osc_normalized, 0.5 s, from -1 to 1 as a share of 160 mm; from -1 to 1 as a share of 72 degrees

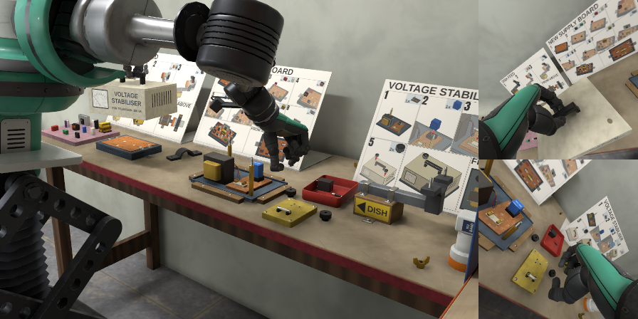R 423 -363 835, 1 -27 -96, 100 -1 1, 12, tips 17 28 107, 17 67 108, 6 43 74, -10 41 66, -21 39 60. L 449 179 985, 0 0 -100, -98 -19 0, 8, tips 15 -36 124, 24 -59 125, 8 -59 126, -9 -34 65, -21 -40 53. Base. Camera -419 -914 1192, 73 60 -32, 64 -77 1

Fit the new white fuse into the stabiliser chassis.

[-0.010, -0.009, -0.273, 0.000, 0.000, 0.000, 0.83, 0.000, 0.002, -0.008, 0.000, -0.024, -0.008, 0.000, 0.006, 0.000, 0.000, -0.006, -0.001, -0.002, 0.006, 0.000, 0.000, 0.000, 0.000, 0.000, 0.000, 0.000, 1.00, 0.000, 0.000, 0.000, 0.000, 0.000, 0.000, 0.000, 0.000, 0.000, 0.000, 0.000, 0.000, 0.000, 0.000, 0.000, 0.000, 0.000, 0.000]
